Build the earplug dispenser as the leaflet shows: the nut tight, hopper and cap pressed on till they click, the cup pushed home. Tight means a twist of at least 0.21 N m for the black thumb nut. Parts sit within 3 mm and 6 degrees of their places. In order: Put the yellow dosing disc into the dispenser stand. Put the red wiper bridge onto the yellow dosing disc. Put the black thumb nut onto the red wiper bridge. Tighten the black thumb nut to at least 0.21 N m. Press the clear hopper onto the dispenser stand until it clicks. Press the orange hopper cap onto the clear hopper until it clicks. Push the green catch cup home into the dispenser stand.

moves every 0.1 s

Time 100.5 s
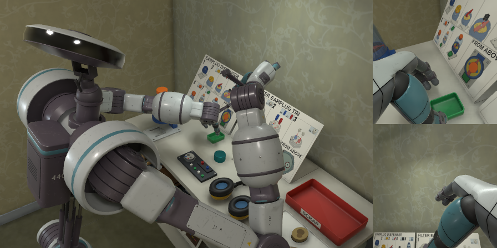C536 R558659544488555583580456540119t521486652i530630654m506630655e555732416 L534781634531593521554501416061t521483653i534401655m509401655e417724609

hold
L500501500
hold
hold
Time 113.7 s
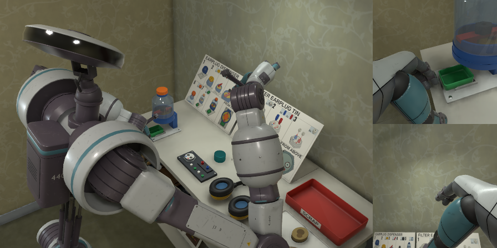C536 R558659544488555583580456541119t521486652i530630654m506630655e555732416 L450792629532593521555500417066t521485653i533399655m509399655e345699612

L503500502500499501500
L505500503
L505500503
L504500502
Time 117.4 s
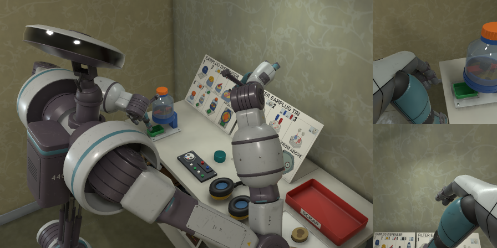C536 R558659544488555583580456541119t521486652i530630654m506630655e555732416 L449761616527593525569499428066t521485653i534398655m509399655e347695615

done
